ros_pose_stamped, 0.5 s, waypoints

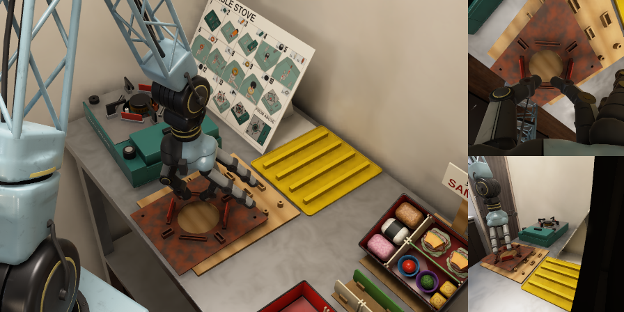R 524 73 99, 5 -3 -100, 44 -90 5, 16, tips 0 -21 176, 30 125 157, 0 19 178, -30 124 157. Camera -116 -457 969, 61 41 -68, 56 -83 1
pose: {position: {x: 0.5240, y: 0.0729, z: 0.0987}, orientation: {x: 0.973, y: 0.228, z: 0.021, w: 0.018}}
gripper: {position: 0.0162}
thumb: {thumb_x: 0.0000, thumb_y: -0.0208, thumb_z: 0.1758}
index: {index_x: 0.0303, index_y: 0.1246, index_z: 0.1566}
middle: {middle_x: 0.0000, middle_y: 0.0187, middle_z: 0.1780}
ring: {ring_x: -0.0303, ring_y: 0.1244, ring_z: 0.1573}

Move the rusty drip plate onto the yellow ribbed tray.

pose: {position: {x: 0.5240, y: 0.0729, z: 0.0956}, orientation: {x: 0.973, y: 0.228, z: 0.021, w: 0.018}}
gripper: {position: 0.0751}
thumb: {thumb_x: 0.0000, thumb_y: -0.0600, thumb_z: 0.1839}
index: {index_x: 0.0303, index_y: 0.1065, index_z: 0.1707}
middle: {middle_x: 0.0000, middle_y: 0.0569, middle_z: 0.1852}
ring: {ring_x: -0.0303, ring_y: 0.1064, ring_z: 0.1702}
